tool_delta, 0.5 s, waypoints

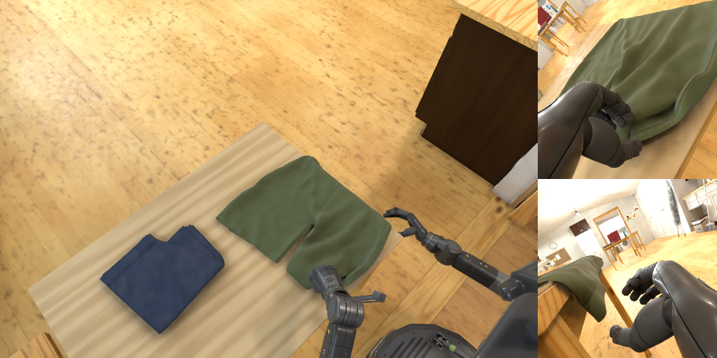R 428 1289 618, -96 25 9, 0 -32 95, 45, tips 15 17 124, 21 77 126, 4 77 126, -12 78 121, -28 80 109. L 169 1147 349, -2 100 8, 22 9 -97, 25, tips 15 -27 124, 21 -67 126, 4 -67 125, -13 -68 121, -28 -70 109. Base. Camera 1965, 0 85 53, 100 1 0

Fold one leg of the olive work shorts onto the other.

R505501552503500500501t500500500i500500500m500500500r500500500l500500500 L502500518498501512501t500500500i500500500m500500500r500500500l500500500 B500500500
